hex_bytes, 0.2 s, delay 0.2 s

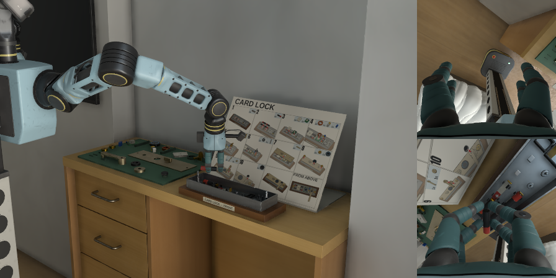R 20 517 1514, 1 96 30, -3 30 -95, 5, tips 19 -11 130, 19 10 130, -19 13 131, -19 -14 131. L -743 356 1984, 0 100 0, 98 0 -17, 112, tips 19 66 131, 19 -66 131, -19 -66 131, -19 66 131. Base. Camera 613, 0 27 96, 100 0 0

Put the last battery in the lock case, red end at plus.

89983E86483089EA11F4B800800800800800800800800800800800800800800800800800800000800800800800800800800800800800800800800800800
